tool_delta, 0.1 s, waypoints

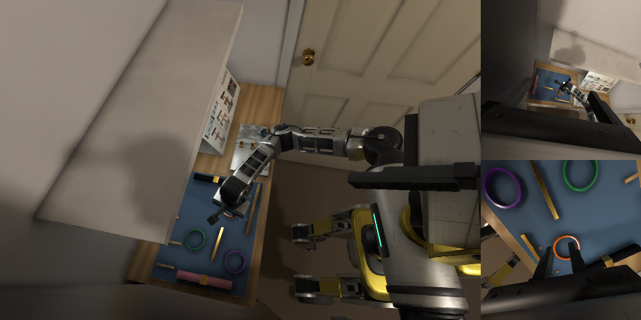R -46 795 223, -10 100 -1, -89 -8 45, 29. L 98 206 26, -68 67 30, 26 -16 95, 110. Base. Camera 887, -1 88 48, 100 1 0

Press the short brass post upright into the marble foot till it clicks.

R532499500501494495500 L500500500500500500500 B500500500
